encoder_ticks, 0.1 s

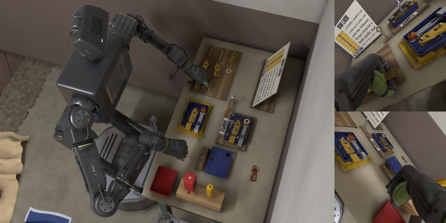R joints 50 49 -77 132 28 -73 59, 374 -105 91, 0 -1 -100, 91 41 -1, 0, tips 21 44 80, 18 47 124, 6 44 74, -10 40 66, -22 39 60. L joints -23 39 -4 129 15 -62 29, 338 283 8, 2 1 -100, -100 1 -2, 19, tips 17 -23 106, 17 -70 108, 6 -44 74, -10 -41 66, -21 -39 60. Torso joints 443. Base. Camera 669 -725 1755, -22 42 -88, 94 33 -7
2614,2604,1170,3549,2363,1217,2717,0,21,44,80,18,47,124,6,44,74,-10,40,66,-22,39,60,1788,2490,1997,3513,2223,1338,2378,19,17,-23,106,17,-70,108,6,-44,74,-10,-41,66,-21,-39,60,443,0,0,2048

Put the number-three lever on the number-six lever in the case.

2614,2604,1170,3549,2363,1218,2718,0,21,44,80,18,48,125,6,44,74,-10,40,67,-22,39,60,1788,2490,1997,3513,2223,1338,2378,11,17,-31,106,17,-65,108,6,-44,73,-10,-41,66,-21,-40,59,443,0,0,2048
